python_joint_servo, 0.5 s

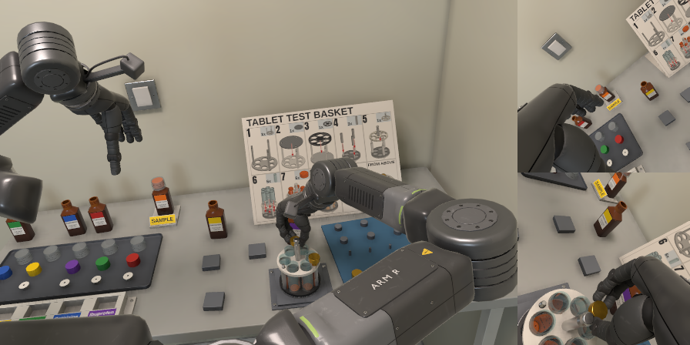R joints 104 63 -111 94 107 -44 -21, 519 -296 109, 0 0 -100, 72 70 0, 17, tips 15 31 124, 24 63 125, 6 62 125, -10 40 60, -21 40 54. L joints 112 11 -64 92 73 -113 74, 438 -12 406, 0 0 -100, -100 0 0, 96, tips 15 12 123, 21 -106 124, 4 -106 125, -13 -107 122, -28 -104 102. Torso joints 303. Base. Camera -198 -300 721, 85 8 -51, 2 -99 -11
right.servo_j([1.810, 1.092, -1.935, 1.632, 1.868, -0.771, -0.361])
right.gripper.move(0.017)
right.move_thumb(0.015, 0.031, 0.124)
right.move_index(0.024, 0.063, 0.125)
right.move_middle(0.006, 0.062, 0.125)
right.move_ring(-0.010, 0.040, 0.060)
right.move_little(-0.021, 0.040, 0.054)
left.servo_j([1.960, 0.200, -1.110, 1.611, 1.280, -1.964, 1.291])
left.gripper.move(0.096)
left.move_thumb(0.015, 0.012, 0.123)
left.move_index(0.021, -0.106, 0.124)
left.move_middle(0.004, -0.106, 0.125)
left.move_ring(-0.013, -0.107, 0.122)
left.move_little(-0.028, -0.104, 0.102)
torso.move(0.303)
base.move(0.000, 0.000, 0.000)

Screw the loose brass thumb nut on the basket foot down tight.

right.servo_j([1.851, 1.102, -1.982, 1.695, 1.714, -0.724, -0.095])
right.gripper.move(0.003)
right.move_thumb(0.017, 0.038, 0.122)
right.move_index(0.023, 0.058, 0.124)
right.move_middle(0.006, 0.060, 0.124)
right.move_ring(-0.010, 0.042, 0.057)
right.move_little(-0.021, 0.041, 0.052)
left.servo_j([1.961, 0.199, -1.110, 1.610, 1.280, -1.965, 1.291])
